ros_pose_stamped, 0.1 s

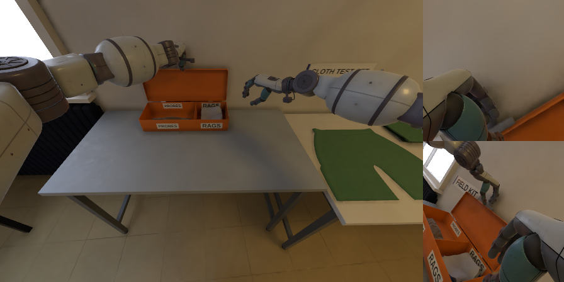R 867 -186 1071, 36 36 -86, 61 61 51, 30, tips 21 33 154, 30 83 155, 6 83 155. L 1106 162 1147, 58 1 -81, -81 -1 -58, 25, tips 21 -35 153, 30 -81 155, 6 -81 155. Base. Head 0 45. Camera 196 0 1448, 71 0 -71, 0 -100 0
right_pose: {position: {x: 0.8672, y: -0.1856, z: 1.0707}, orientation: {x: 0.368, y: 0.892, z: 0.242, w: 0.101}}
right_gripper: {position: 0.0297}
right_thumb: {thumb_x: 0.0211, thumb_y: 0.0330, thumb_z: 0.1536}
right_index: {index_x: 0.0296, index_y: 0.0828, index_z: 0.1548}
right_middle: {middle_x: 0.0059, middle_y: 0.0832, middle_z: 0.1545}
left_pose: {position: {x: 1.1062, y: 0.1624, z: 1.1469}, orientation: {x: -0.677, y: 0.669, z: -0.216, w: 0.218}}
left_gripper: {position: 0.0252}
left_thumb: {thumb_x: 0.0214, thumb_y: -0.0351, thumb_z: 0.1534}
left_index: {index_x: 0.0299, index_y: -0.0807, index_z: 0.1550}
left_middle: {middle_x: 0.0060, middle_y: -0.0806, middle_z: 0.1548}
base: {forward: 0.0000, left: 0.0000, turn_left: 0.000}
head: {pan: 0.001, tilt: 0.786}

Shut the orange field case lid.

right_pose: {position: {x: 0.8672, y: -0.1856, z: 1.0710}, orientation: {x: 0.368, y: 0.892, z: 0.242, w: 0.101}}
right_thumb: {thumb_x: 0.0212, thumb_y: 0.0327, thumb_z: 0.1536}
right_index: {index_x: 0.0296, index_y: 0.0829, index_z: 0.1547}
right_middle: {middle_x: 0.0059, middle_y: 0.0833, middle_z: 0.1545}
left_pose: {position: {x: 1.1099, y: 0.1619, z: 1.1433}, orientation: {x: -0.674, y: 0.666, z: -0.225, w: 0.227}}
left_gripper: {position: 0.0251}
left_thumb: {thumb_x: 0.0213, thumb_y: -0.0351, thumb_z: 0.1534}
left_index: {index_x: 0.0299, index_y: -0.0806, index_z: 0.1550}
left_middle: {middle_x: 0.0059, middle_y: -0.0810, middle_z: 0.1548}
base: {forward: 0.0000, left: 0.0002, turn_left: 0.000}
